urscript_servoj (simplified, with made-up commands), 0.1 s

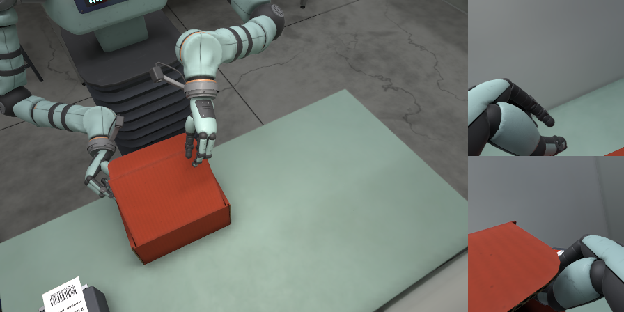R joints 3 23 -36 113 -33 -76 161, 465 -197 142, 88 27 -40, 37 -90 22, 0, tips 14 33 104, 14 45 106, 6 38 52. L joints 57 26 -45 100 48 -82 101, 550 -31 273, 18 -48 -86, -98 -4 -18, 8, tips 13 -25 105, 13 -53 105, 6 -37 62. Torso joints 329. Base. Camera 916 -138 800, -51 28 -82, 50 86 -2
right: servoj([0.0483, 0.4076, -0.6219, 1.9791, -0.5767, -1.3214, 2.8067])
right: rq_move(255)
right: set_thumb([0.014, 0.033, 0.104])
right: set_index([0.014, 0.045, 0.106])
right: set_middle([0.006, 0.038, 0.052])
left: servoj([0.9907, 0.4469, -0.7818, 1.7377, 0.8366, -1.4233, 1.7644])
left: rq_move(231)
left: set_thumb([0.013, -0.025, 0.105])
left: set_index([0.013, -0.053, 0.105])
left: set_middle([0.006, -0.037, 0.062])
set_torso([0.329])
set_base([0.000, 0.000, 0.0000])

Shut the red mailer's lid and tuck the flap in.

right: servoj([0.0544, 0.4086, -0.6233, 1.9720, -0.5659, -1.3176, 2.7984])
right: set_thumb([0.012, 0.048, 0.098])
right: set_index([0.017, 0.030, 0.098])
right: set_middle([0.006, 0.038, 0.053])
left: servoj([1.0473, 0.3880, -0.8291, 1.5787, 0.8875, -1.3324, 1.6228])
left: rq_move(234)
left: set_thumb([0.012, -0.025, 0.105])
left: set_index([0.013, -0.054, 0.105])
set_base([0.000, 0.000, -0.0002])
